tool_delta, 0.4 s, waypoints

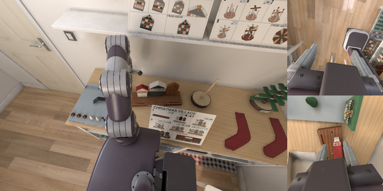R -108 735 555, 1 100 0, -7 0 100, 43. L -433 621 -453, 0 100 0, 17 0 98, 94. Base. Head -80 59. Camera 962, 0 86 52, 100 0 0

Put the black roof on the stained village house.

R646486557500501491500 L500500500
